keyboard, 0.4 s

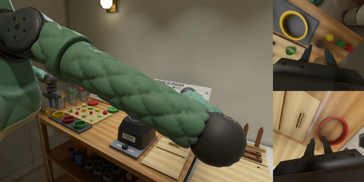R 282 459 797, 0 100 0, -17 0 99, 26. L -599 470 1101, 0 100 0, -95 0 32, 43. Base. Camera 524, 1 28 96, 100 -3 0

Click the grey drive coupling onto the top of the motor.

L> a2 f17 s1 e15
